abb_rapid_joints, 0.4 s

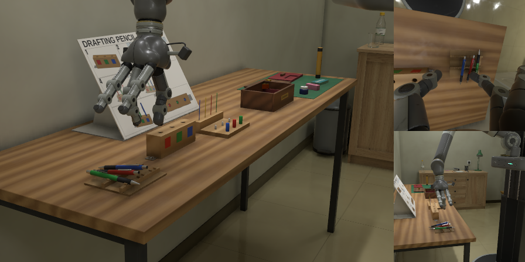R joints 40 57 16 104 -7 31 -104, 525 -160 133, 2 26 -96, 42 87 25, 63, tips 0 -53 176, 30 125 157, 0 34 178, -30 125 157. Torso joints 960. Base. Camera 361 893 417, 5 -96 -29, -100 -5 1
MoveAbsJ [40.5,56.8,16.2,104.4,-7.5,31.0,-103.7], vmax, fine, tool0;
g_MoveTo 63.5;
Set_thumb [0.0,-52.7,175.8];
Set_index [30.3,124.6,157.1];
Set_middle [0.0,34.1,178.1];
Set_ring [-30.3,124.6,157.1];
Set_torso [960.5];
Set_base [0.0,0.0,0.0];

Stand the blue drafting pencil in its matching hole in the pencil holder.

MoveAbsJ [38.6,62.1,16.8,102.0,-5.3,27.2,-100.5], vmax, fine, tool0;
g_MoveTo 33.0;
Set_thumb [0.0,-34.2,175.9];
Set_index [30.3,125.2,156.8];
Set_middle [0.0,21.9,178.2];
Set_ring [-30.3,125.2,156.8];
Set_base [0.1,0.0,0.0];
